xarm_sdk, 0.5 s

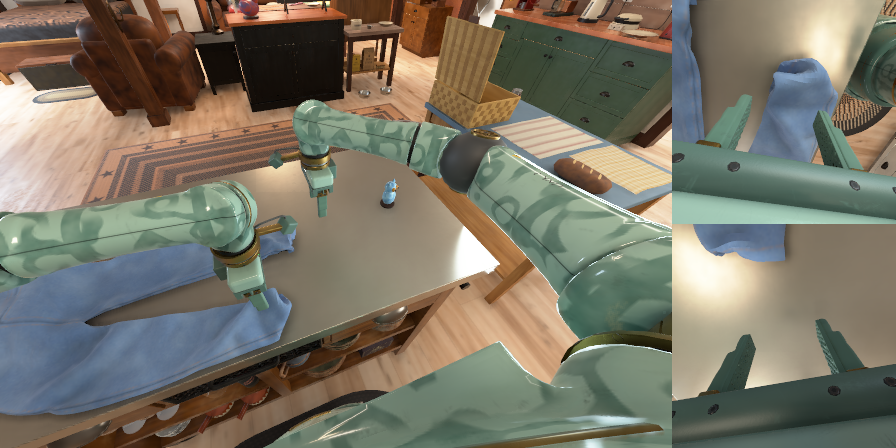R 563 -140 1002, 0 1 -100, 100 -1 0, 66. L 378 38 1000, 0 0 -100, -100 1 0, 67. Base. Head -20 49. Camera 120 -27 1436, 62 -23 -75, -34 -94 0
right.set_servo_cartesian([563.0, -139.7, 1002.3, 179.9, -0.5, 89.4])
right.set_gripper_position(507)
left.set_servo_cartesian([378.5, 38.3, 999.7, 179.8, -0.2, -90.3])
left.set_gripper_position(516)
base.move(0.0, 0.0, 0.0)
head.move(-20.2, 48.7)

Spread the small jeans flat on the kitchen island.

right.set_servo_cartesian([562.8, -139.3, 984.6, 180.0, -0.5, 89.5])
left.set_servo_cartesian([377.9, 38.0, 981.2, 179.7, -0.2, -90.3])
base.move(0.1, -0.2, 0.0)
head.move(-20.2, 48.6)
